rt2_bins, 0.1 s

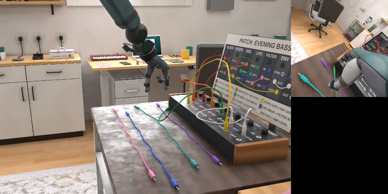R 703 -13 913, -4 5 -100, 99 -12 -5, 49, tips 15 3 124, 15 90 125, 6 43 75. Camera -10 -821 1188, 61 75 -28, 77 -63 -1

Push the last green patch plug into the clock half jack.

0 128 130 126 128 129 129 126 128 128 128 128 128 128 128 128 128
